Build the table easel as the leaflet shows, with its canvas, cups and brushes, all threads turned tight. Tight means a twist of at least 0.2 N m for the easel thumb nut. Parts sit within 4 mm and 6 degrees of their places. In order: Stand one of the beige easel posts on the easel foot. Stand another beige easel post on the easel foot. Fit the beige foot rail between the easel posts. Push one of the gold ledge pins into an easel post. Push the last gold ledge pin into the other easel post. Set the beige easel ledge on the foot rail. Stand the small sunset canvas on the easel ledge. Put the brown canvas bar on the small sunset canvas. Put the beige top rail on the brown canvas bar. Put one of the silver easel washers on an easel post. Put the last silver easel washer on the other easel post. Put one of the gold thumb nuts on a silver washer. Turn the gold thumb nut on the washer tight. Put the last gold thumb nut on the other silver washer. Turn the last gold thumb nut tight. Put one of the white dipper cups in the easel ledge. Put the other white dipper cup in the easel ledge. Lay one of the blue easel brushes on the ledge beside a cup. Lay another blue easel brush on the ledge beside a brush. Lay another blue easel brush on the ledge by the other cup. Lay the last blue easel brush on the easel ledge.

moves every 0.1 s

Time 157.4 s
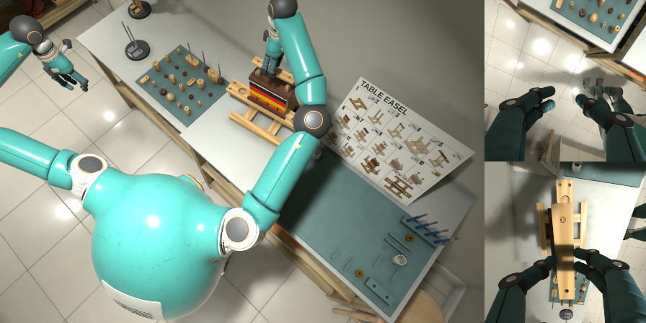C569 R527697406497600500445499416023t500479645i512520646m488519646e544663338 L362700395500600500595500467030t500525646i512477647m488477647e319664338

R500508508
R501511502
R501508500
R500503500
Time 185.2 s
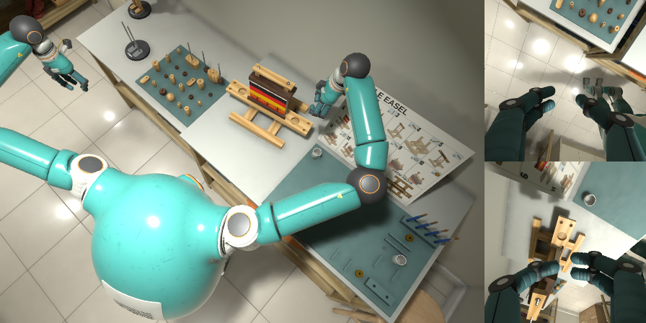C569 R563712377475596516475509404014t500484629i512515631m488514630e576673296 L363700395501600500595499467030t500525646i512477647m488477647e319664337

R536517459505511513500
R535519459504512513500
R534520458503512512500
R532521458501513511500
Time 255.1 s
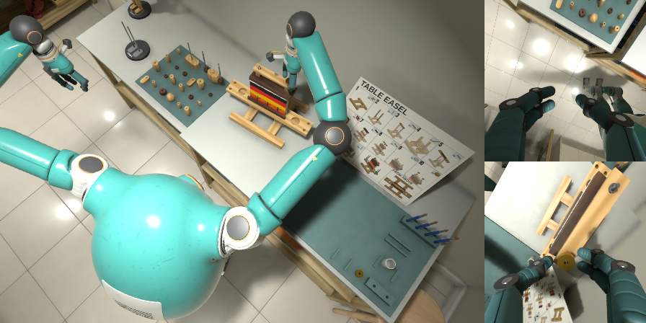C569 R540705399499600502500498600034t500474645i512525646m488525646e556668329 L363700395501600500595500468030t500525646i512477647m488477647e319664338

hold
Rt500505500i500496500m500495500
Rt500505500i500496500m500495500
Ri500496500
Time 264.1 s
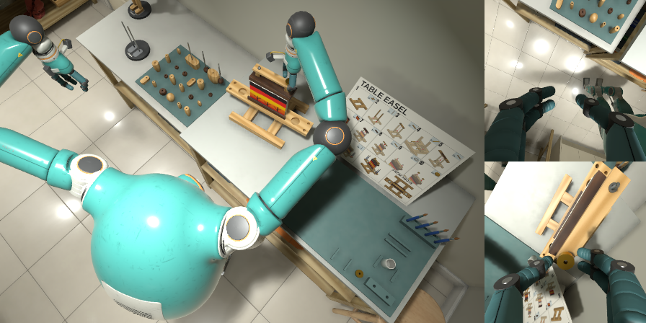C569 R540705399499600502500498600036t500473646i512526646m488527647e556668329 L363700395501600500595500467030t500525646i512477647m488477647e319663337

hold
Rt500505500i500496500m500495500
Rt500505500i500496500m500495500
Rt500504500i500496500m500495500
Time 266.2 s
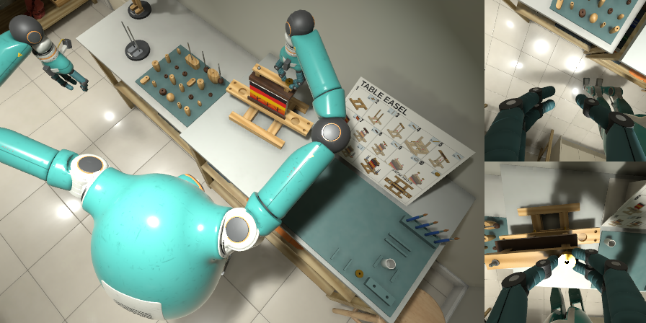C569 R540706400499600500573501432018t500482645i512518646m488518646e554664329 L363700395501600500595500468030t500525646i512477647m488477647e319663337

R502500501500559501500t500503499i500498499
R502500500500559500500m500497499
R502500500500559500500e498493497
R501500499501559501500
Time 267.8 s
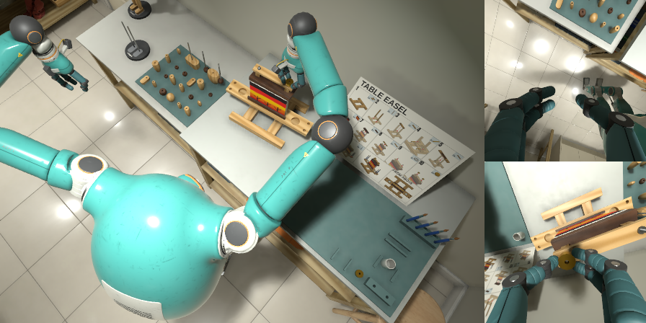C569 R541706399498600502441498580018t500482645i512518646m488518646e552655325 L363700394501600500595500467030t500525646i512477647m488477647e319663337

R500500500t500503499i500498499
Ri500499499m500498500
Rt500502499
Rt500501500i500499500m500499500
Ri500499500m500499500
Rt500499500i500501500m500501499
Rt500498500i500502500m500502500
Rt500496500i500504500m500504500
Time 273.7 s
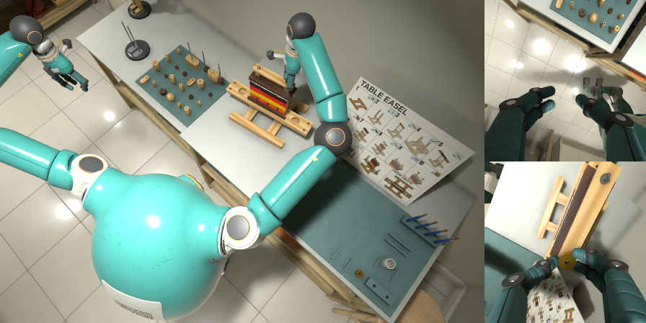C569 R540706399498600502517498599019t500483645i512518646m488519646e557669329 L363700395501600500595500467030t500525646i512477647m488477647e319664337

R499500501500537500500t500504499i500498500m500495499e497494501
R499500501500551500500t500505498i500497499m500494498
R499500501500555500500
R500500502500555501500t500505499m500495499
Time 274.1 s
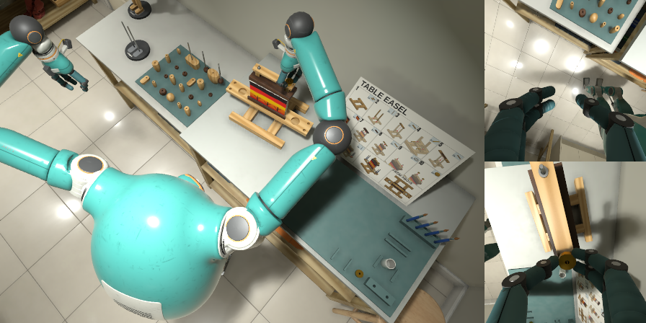C569 R540706399500600502572499569017t500483645i512517646m488518646e556667329 L363700395501600500595500468030t500525646i512477647m488477647e319663337

R500500502500556501500t500504499i500499500m500496499
R500500501500556501500
R500500501500556501500e497494500
R501500501500555501500t500503499
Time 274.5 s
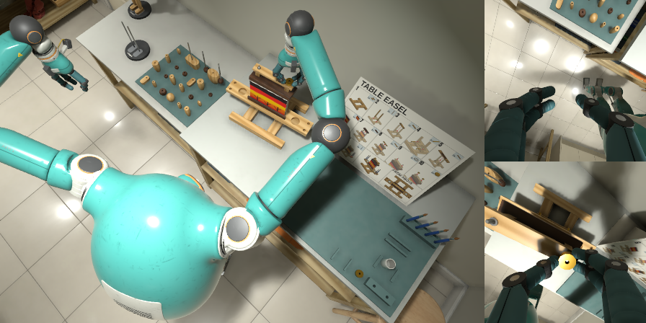C569 R540706400499600501600501494018t500483645i512518646m488518646e555665329 L363700395501600500595500468030t500525646i512477647m488477647e319663337

R501500501500555501500m500497499
R501501501500556500500
R501500501500556500500i500499500
R501500500500556500500t500502500
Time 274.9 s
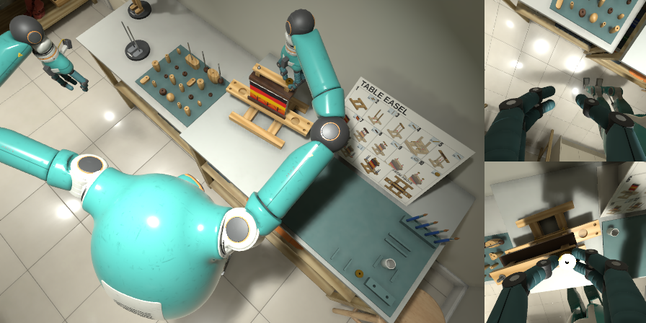C569 R540706400499600500555501416018t500483645i512518646m488519646e554664330 L363700395501600500595500467030t500525646i512477647m488477647e319663337

R501500500500556501500e498493498
R502500500500555501500
R502500500500555500500
R501500500500556500500
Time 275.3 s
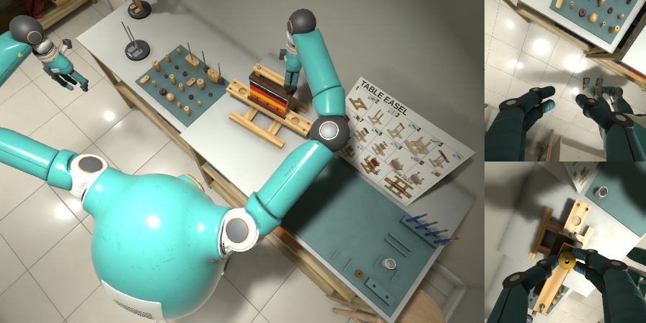C569 R541706400499600500476500403018t500482646i512518646m488519646e553662329 L363700395501600500595500467030t500525646i512477647m488477647e319663337

R501501499500556500500t500502499i500500499m500498500
R501501499500556500500i500501500m500499500
R501500499500556501500t500501499
R501500499500556501500m500498499e499493496
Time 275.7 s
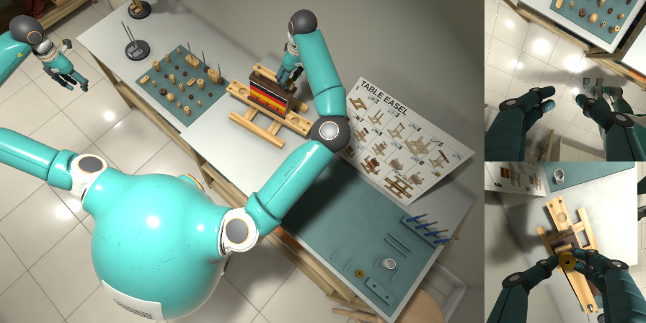C569 R541706400498600500412498452019t500482645i512519646m488519647e553661328 L363700395501600500595500467030t500525646i512477647m488477647e319663337

R500500499500555500500t500502499i500499500m500496499
R500500499500555500500t500503499m500496499
R500500498500556500500t500505499i500498500m500495499
R500500498500556500500t500504499
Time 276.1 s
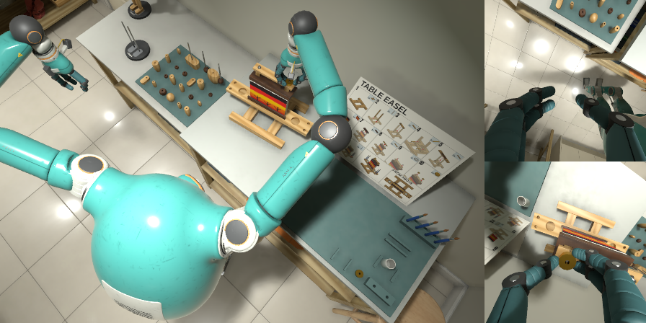C569 R541706399498600501405498532018t500483645i512518646m488519647e553658327 L363700395501600500595500467030t500525646i512477647m488477647e319663337

R499500499500555500500
R499500500500541500500m500496499
R500500500500519500500t500502499i500500499m500497499
R500500500500505500500
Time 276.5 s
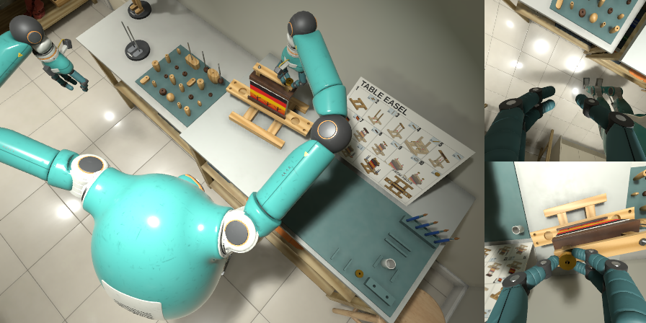C569 R541706399498600501430498572018t500483645i512518646m488519647e552656326 L363700395501600500595500468030t500525646i512477647m488477647e319663337

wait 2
Rt500501500m500498500
Rt500499500m500501500
Rt500498500i500501500m500502500
Rt500497500i500503500m500503500
Rt500496500i500504500m500504500
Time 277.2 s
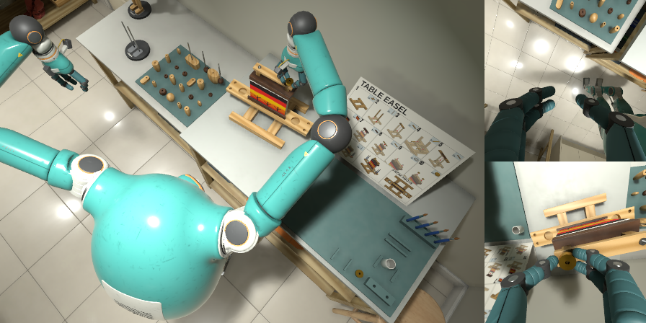C569 R541706399498600501431498572022t500481645i512520646m488521647e552656326 L363700395501600500595500467030t500525646i512477647m488477647e319663337

Rt500492500i500508501m500506500
Ri500505501
hold
Rm500501500
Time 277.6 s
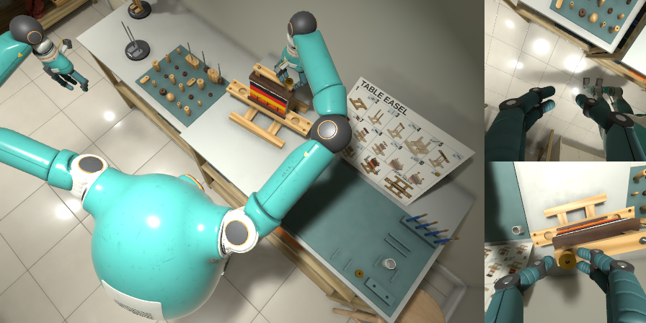C569 R541706399498600501431498572035t500474645i512525646m488526647e552656326 L363700395501600500595500467030t500525646i512477647m488477647e319663337

Ri500501500
R500498500
R500497500
R500495500
R500493500
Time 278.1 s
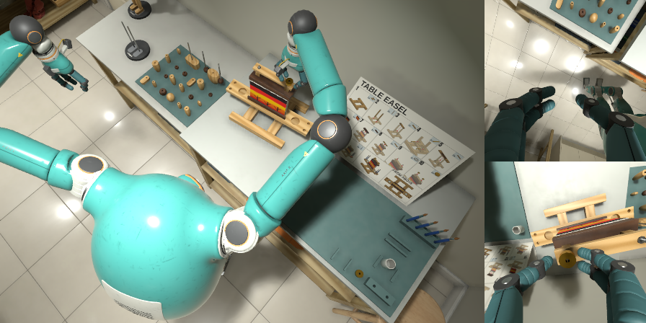C569 R541704399498600501431498572036t500473645i512526646m488527647e552656326 L363700395501600500595500467030t500525646i512477647m488477647e319663337

R500494500500487500500
R500496500500466500500e500500499
R500498500500453500500e501502500
R500499501501450499500
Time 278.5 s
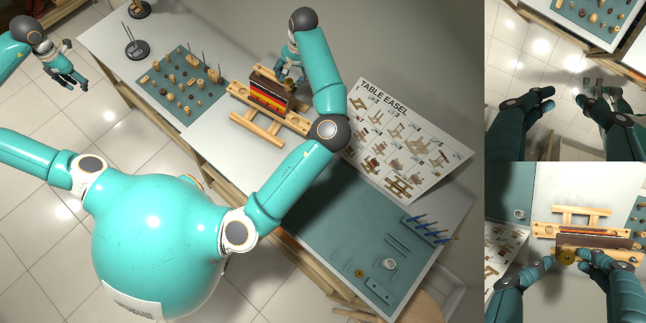C569 R541702399498600501407498538036t500473645i512526646m488527647e552656326 L363700395501600500595500468030t500525646i512477647m488477647e319663337

R500501501501449499500
R500500500500449500500
R500501500499449500500
R500503501500449499500
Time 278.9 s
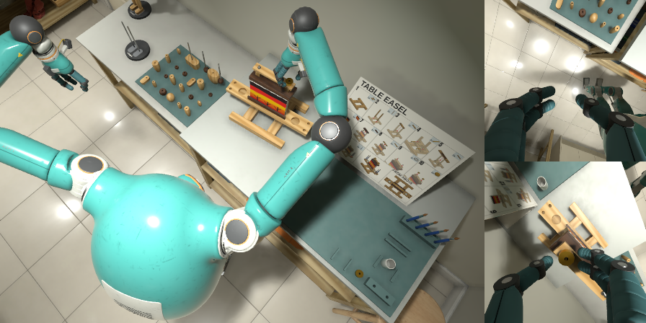C569 R541702399498600501404498473036t500473645i512526646m488527647e553659327 L363700395501600500595500467030t500525646i512477647m488477647e319663337

R500506501500449499500e502505500
R500508501500449500500e502505501
R499506501500462500500
R499503500500482500500
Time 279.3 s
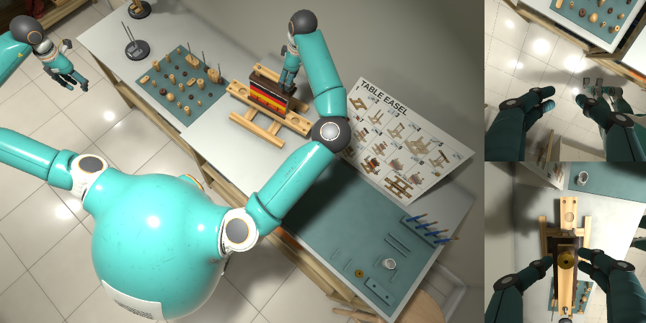C569 R541705400498600501451500413036t500473645i512526646m488527647e554661328 L363700395501600500595500467030t500525646i512477647m488477647e319663337

R500501500
hold
hold
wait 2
R499500501t500505500i500495500m500494500
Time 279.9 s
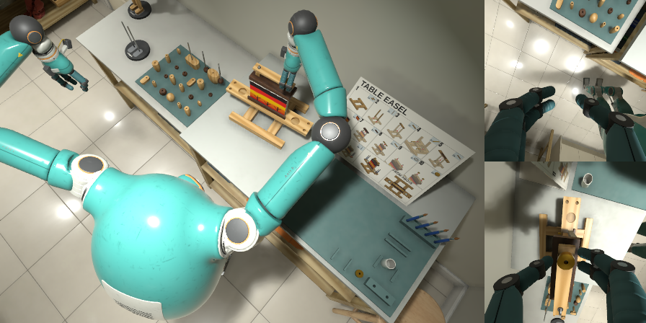C569 R541706400498600501455500411036t500473645i512526646m488527647e554661328 L363700395501600500595500467030t500525646i512477647m488477647e319663337

R499500502500501500500t500512500i500488500m500488500
R499500502
R500500501t500507498i500494499m500494498
Rt500515493i500488495m500488495
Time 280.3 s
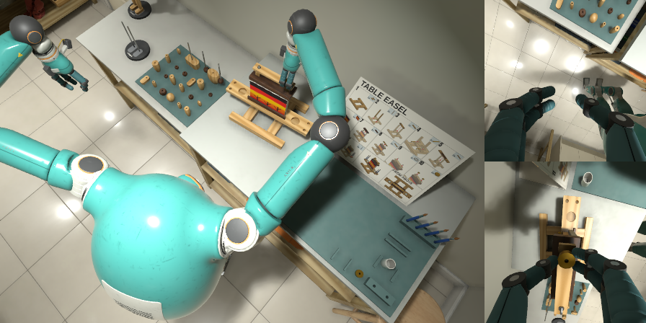C569 R541706401498600501454500411019t500482646i512518647m488517647e553661329 L363700395501600500595500467030t500525646i512477647m488477647e319663337

Rt500522489i500483493m500483493
Rt500520491i500484494m500485494
Rt500521490i500483493m500484493
Rt500520490m500484494
Rm500485494
Ri500484493
hold
R500498500
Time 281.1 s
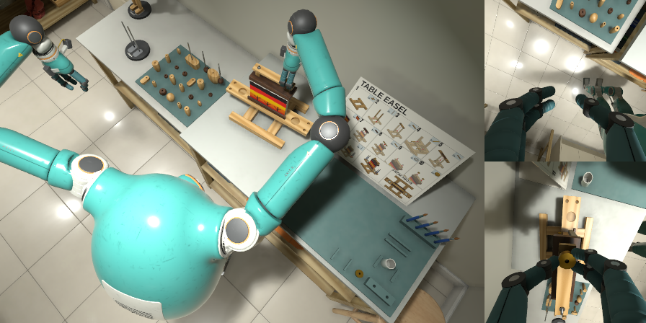C569 R541706401498600501454499411015t500484644i512517646m488516646e553661329 L363700395501600500595500467030t500525646i512477647m488477647e319663337

R500497500
hold
hold
hold
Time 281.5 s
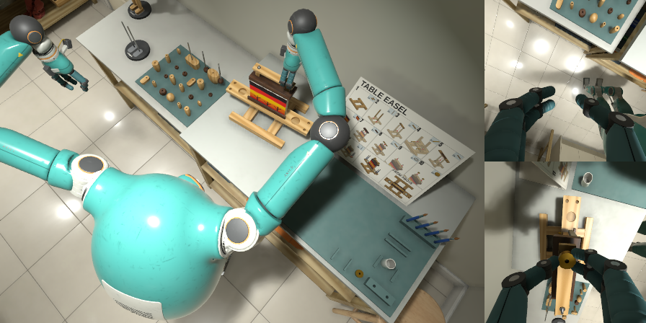C569 R541705401498600501454499411015t500484644i512517646m488516646e553661329 L363700395501600500595500467030t500525646i512477647m488477647e319663337

R500499500499519500500
R501499500499539500500
R501499500500547500500
R501499500500544500500
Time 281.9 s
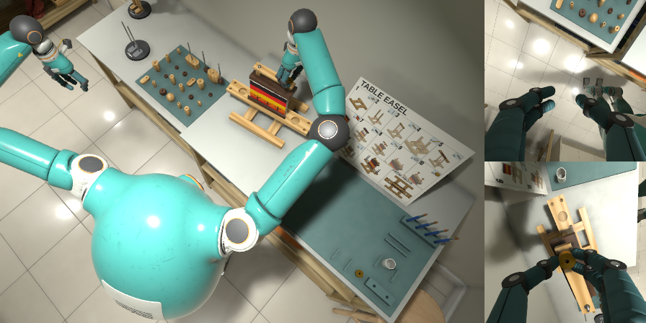C569 R541705401498600500415498447015t500484644i512516646m488516646e553660329 L363700395501600500595500467030t500525646i512477647m488477647e319663337

R501499500500527500500
R500499500500510500500
hold
hold
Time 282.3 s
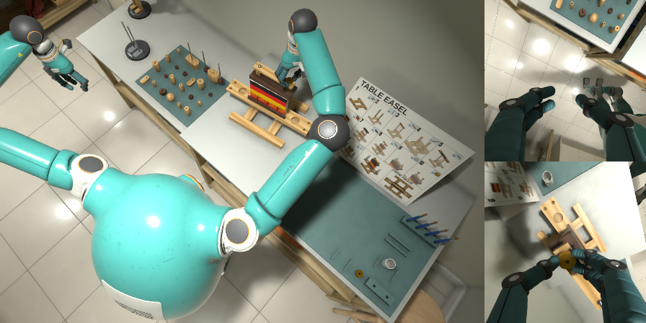C569 R541705401498600500408498462015t500484644i512516645m488516646e552660328 L363700395501600500595500467030t500525646i512477647m488477647e319663337

R500499500500514500500
R500499499500528500500
R500499499500533500500
R500499499500531500500e498493498
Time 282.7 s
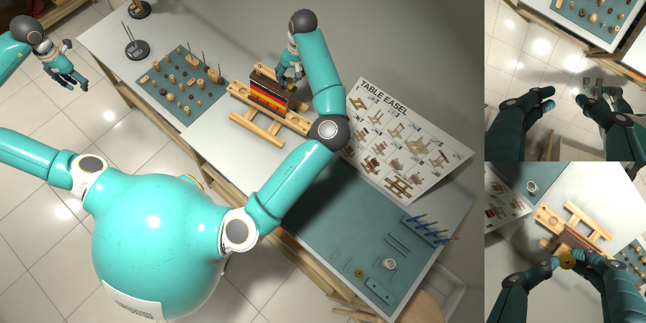C569 R541705400498600500400498498015t500484644i512516645m488517646e552659328 L363700395501600500595500467030t500525646i512477647m488477647e319663337

R500499500500520500500m500483493
R500499500
hold
Rt500520490m500481492
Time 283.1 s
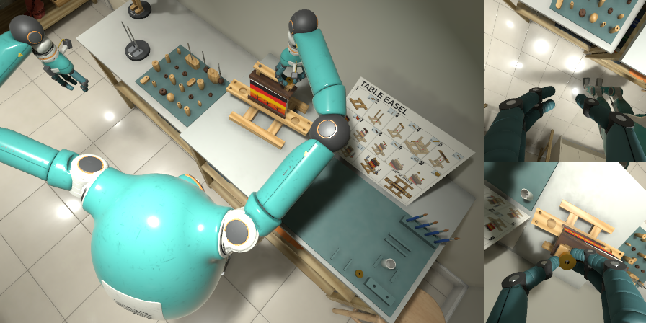C569 R541705400498600501400498509015t500484644i512516645m488517646e552658327 L363700395501600500595500467030t500525646i512477647m488477647e319663337

R500499500500504500500
R500499500500518500500
R500499499500531500500
R500499499500524500500
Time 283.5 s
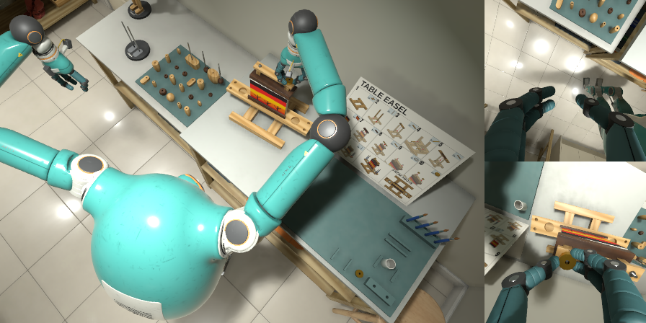C569 R541705400498600501407498536015t500484644i512516645m488517646e552657327 L363700395501600500595500467030t500525646i512477647m488477647e319663337

R500499500500510500500
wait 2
Rt500511496i500492497m500490497
Rt500500499i500499500m500499500
R500498500t500498500i500502500m500501500
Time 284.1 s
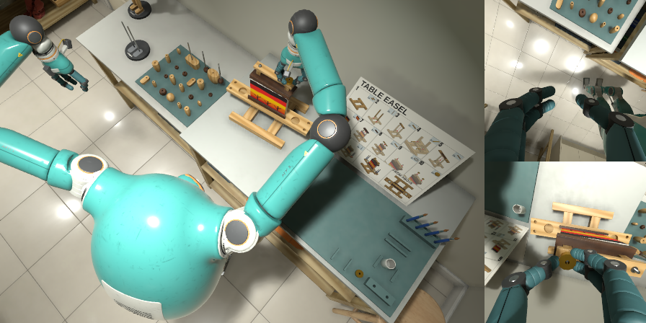C569 R541705400498600501408498539017t500483644i512516646m488518647e552657327 L363700395501600500595500467030t500525646i512477647m488477647e319663337

Rt500498500i500503500m500502500
R500499500t500498500i500504500m500503500
Rt500494500i500508500m500506499
Rt500492501i500508501m500506500
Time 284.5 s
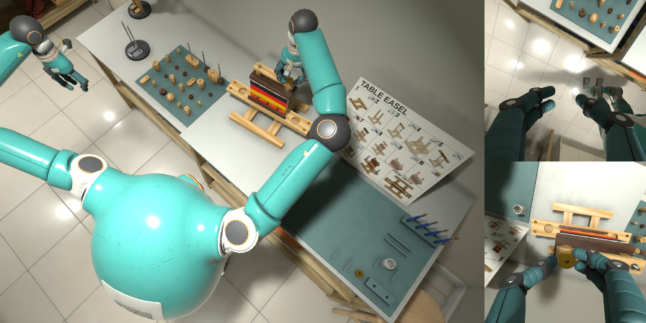C569 R541705400498600501408498540023t500480644i512519646m488521647e552657327 L363700395501600500595500467030t500525646i512477647m488477647e319663337

hold
hold
hold
R500499500
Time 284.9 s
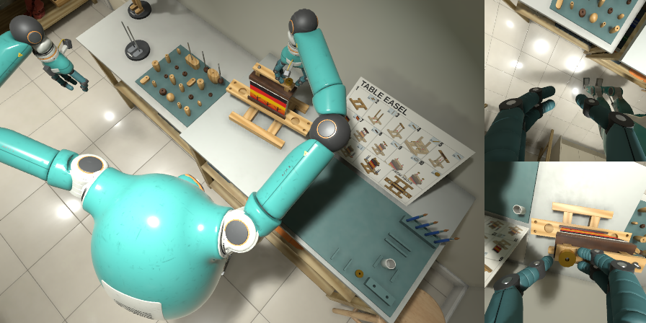C569 R541705400498600501408498540036t500473645i512526647m488526647e552657327 L363700395501600500595500467030t500525646i512477647m488477647e319663337

R500498500
R500496500
R500493500
R500494500500491500500
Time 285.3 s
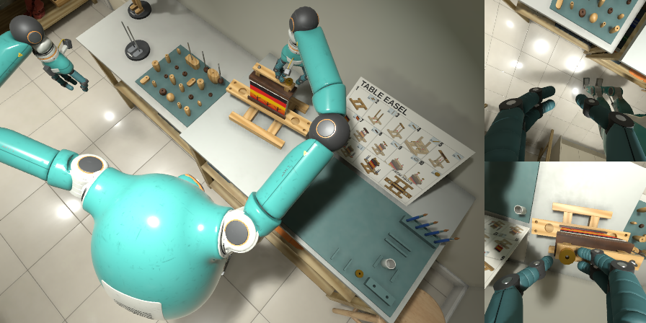C569 R541703400498600501408498539036t500473645i512526647m488526647e551656327 L363700395501600500595500467030t500525646i512477647m488477647e319663337

R500499500500474500500
R500505500500463500500
R500508499500459500500
R500507499501468499500
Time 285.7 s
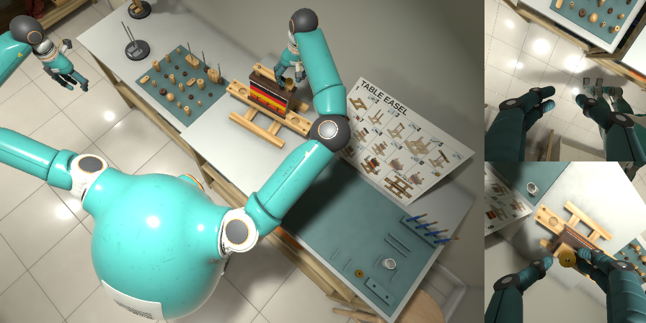C569 R541705400498600501401498487036t500473645i512526647m488526647e552659328 L363700395501600500595500467030t500525646i512477647m488477647e319663337

R500503500501484500500
R500500500500496500500
hold
hold
